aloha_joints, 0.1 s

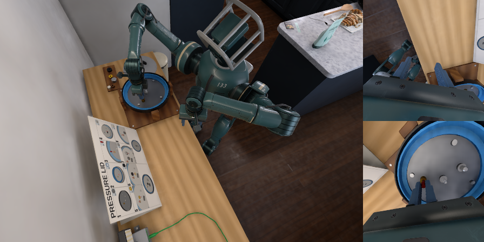R joints -27 136 39 110 -51 80 -88, 397 -243 136, 0 0 -100, -76 -66 0, 11. L joints 139 27 -108 102 -47 89 -77, 372 79 194, 0 0 -100, 58 -82 0, 60. Torso joints 259. Base. Camera 685 273 901, -37 -30 -88, -67 74 3
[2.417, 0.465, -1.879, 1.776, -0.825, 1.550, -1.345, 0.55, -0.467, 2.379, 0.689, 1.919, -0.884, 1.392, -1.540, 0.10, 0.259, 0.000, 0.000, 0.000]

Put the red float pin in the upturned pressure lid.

[2.417, 0.465, -1.879, 1.776, -0.825, 1.550, -1.345, 0.55, -0.483, 2.374, 0.676, 1.940, -0.905, 1.359, -1.530, 0.00, 0.260, 0.000, 0.000, 0.000]
